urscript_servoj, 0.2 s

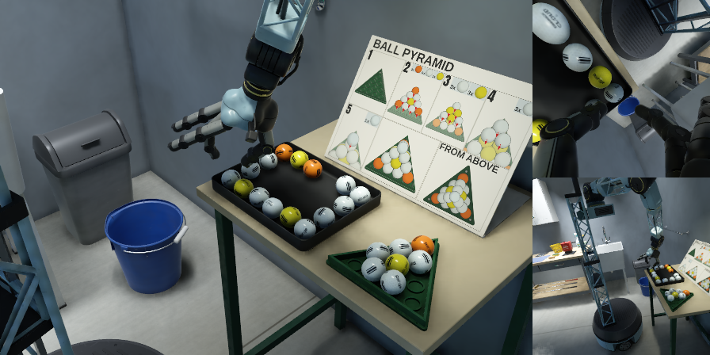R joints 68 90 33 110 -79 25 -106, 434 -153 89, -6 39 -92, -60 72 34, 46, tips 0 -36 176, 30 124 157, 0 34 178, -30 125 157. Torso joints 918. Camera -353 -852 736, 66 51 -56, 59 -80 -3
servoj([1.1890, 1.5690, 0.5686, 1.9132, -1.3761, 0.4412, -1.8503])
rq_move(178)
set_thumb([0.000, -0.036, 0.176])
set_index([0.030, 0.124, 0.157])
set_middle([0.000, 0.034, 0.178])
set_ring([-0.030, 0.125, 0.157])
set_torso([0.918])

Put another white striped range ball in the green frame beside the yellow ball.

servoj([1.1881, 1.5870, 0.5617, 1.8932, -1.3747, 0.4378, -1.8640])
set_thumb([0.000, -0.035, 0.176])
set_index([0.030, 0.124, 0.158])
